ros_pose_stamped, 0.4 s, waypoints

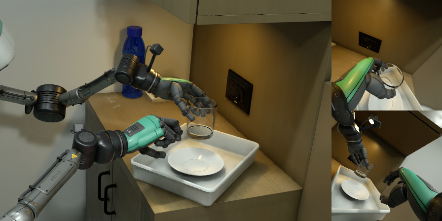R 600 -230 915, 76 16 -64, 62 13 77, 36, tips 15 21 124, 24 72 125, 7 72 125, -10 40 66, -22 39 60. L 741 -93 925, 42 -70 -58, -86 -51 0, 70, tips 15 -6 125, 21 -90 125, 4 -91 125, -13 -87 122, -27 -87 110. Camera 203 -1184 1443, 34 85 -39, 93 -35 6
right_pose: {position: {x: 0.6004, y: -0.2305, z: 0.9148}, orientation: {x: 0.569, y: 0.703, z: 0.331, w: 0.270}}
right_gripper: {position: 0.0362}
right_thumb: {thumb_x: 0.0150, thumb_y: 0.0211, thumb_z: 0.1242}
right_index: {index_x: 0.0241, index_y: 0.0723, index_z: 0.1252}
right_middle: {middle_x: 0.0066, middle_y: 0.0722, middle_z: 0.1254}
right_ring: {ring_x: -0.0100, ring_y: 0.0399, ring_z: 0.0658}
right_little: {little_x: -0.0218, little_y: 0.0388, little_z: 0.0598}
left_pose: {position: {x: 0.7414, y: -0.0933, z: 0.9250}, orientation: {x: 0.772, y: -0.439, z: 0.400, w: 0.226}}
left_gripper: {position: 0.0696}
left_thumb: {thumb_x: 0.0148, thumb_y: -0.0060, thumb_z: 0.1249}
left_index: {index_x: 0.0211, index_y: -0.0902, index_z: 0.1255}
left_middle: {middle_x: 0.0039, middle_y: -0.0909, middle_z: 0.1250}
left_ring: {ring_x: -0.0126, ring_y: -0.0869, ring_z: 0.1216}
left_little: {little_x: -0.0268, little_y: -0.0870, little_z: 0.1098}

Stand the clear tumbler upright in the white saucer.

right_pose: {position: {x: 0.6000, y: -0.2303, z: 0.9148}, orientation: {x: 0.569, y: 0.703, z: 0.330, w: 0.270}}
right_thumb: {thumb_x: 0.0148, thumb_y: 0.0209, thumb_z: 0.1241}
right_index: {index_x: 0.0244, index_y: 0.0723, index_z: 0.1254}
right_middle: {middle_x: 0.0066, middle_y: 0.0719, middle_z: 0.1248}
right_ring: {ring_x: -0.0101, ring_y: 0.0404, ring_z: 0.0659}
right_little: {little_x: -0.0213, little_y: 0.0393, little_z: 0.0595}
left_pose: {position: {x: 0.7168, y: -0.1287, z: 0.8955}, orientation: {x: 0.748, y: -0.477, z: 0.387, w: 0.250}}
left_gripper: {position: 0.0551}
left_thumb: {thumb_x: 0.0170, thumb_y: -0.0333, thumb_z: 0.1219}
left_index: {index_x: 0.0207, index_y: -0.0735, index_z: 0.1247}
left_middle: {middle_x: 0.0045, middle_y: -0.0812, middle_z: 0.1241}
left_ring: {ring_x: -0.0125, ring_y: -0.0845, ring_z: 0.1216}
left_little: {little_x: -0.0272, little_y: -0.0885, little_z: 0.1094}
